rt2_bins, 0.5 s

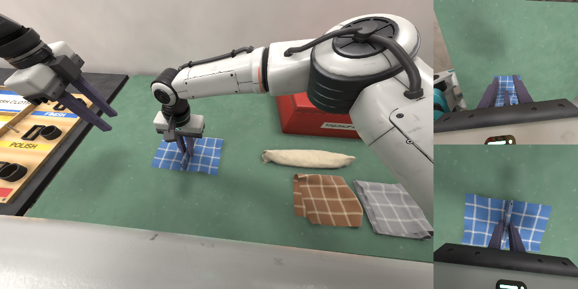R 423 139 814, 1 1 -100, 4 100 1, 16. L 406 331 972, 8 -18 -98, 99 16 6, 40. Base. Head 6 54. Camera 142 7 1267, 58 6 -81, 10 -99 0

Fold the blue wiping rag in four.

0 128 128 128 128 128 129 242 128 128 128 128 128 128 175 128 128 128 128 128
